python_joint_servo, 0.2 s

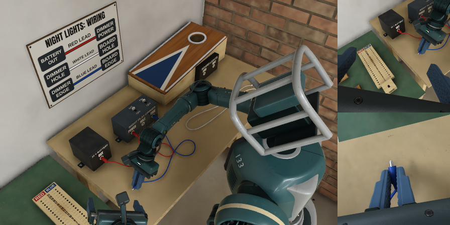R joints 76 17 -86 94 -106 66 5, 462 68 43, 14 39 -91, 95 -31 1, 11. L joints 26 56 27 125 -80 92 -30, 392 298 324, 60 -62 -50, -80 -48 -36, 110. Torso joints 350. Base. Camera 98 636 1088, 27 -65 -71, -93 -38 0
right.servo_j([1.319, 0.296, -1.494, 1.639, -1.853, 1.160, 0.080])
right.gripper.move(0.011)
left.servo_j([0.448, 0.981, 0.464, 2.178, -1.396, 1.605, -0.525])
left.gripper.move(0.110)
torso.move(0.350)
base.move(0.000, 0.000, 0.000)

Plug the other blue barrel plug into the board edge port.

right.servo_j([1.364, 0.407, -1.469, 1.773, -1.846, 1.207, 0.202])
right.gripper.move(0.000)
left.servo_j([0.449, 0.981, 0.463, 2.179, -1.396, 1.605, -0.524])
